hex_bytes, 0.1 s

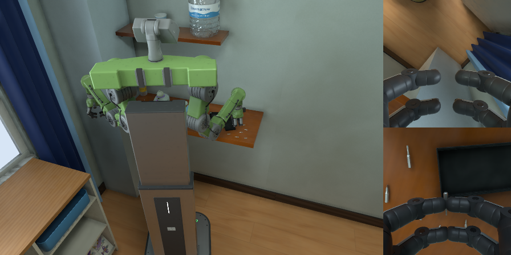R 246 1127 1482, 3 99 13, -11 -13 99, 0, tips 18 -8 130, 18 6 130, -18 6 130, -18 -6 130. L -648 1023 1483, 0 100 1, -95 0 -31, 14, tips 18 15 131, 18 -14 130, -18 -14 130, -18 15 130. Base. Camera 2093, -3 61 79, 100 4 0

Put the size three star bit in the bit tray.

8958D980F7BF7EB657FFF800800800800800800800800800800800800800800800800800800E37800800800800800800800800800800800800800800800
